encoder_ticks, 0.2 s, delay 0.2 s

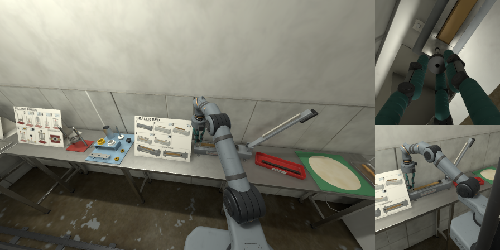R joints -6 -15 55 50 -26 89 -168, 674 187 119, 0 0 -100, -30 -95 0, 29. Torso joints 730. Camera 25 180 775, 77 10 -63, 13 -99 0
1984,1877,2675,2621,1749,3058,137,29,730

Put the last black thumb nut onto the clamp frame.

1988,1880,2682,2621,1752,3049,134,22,730
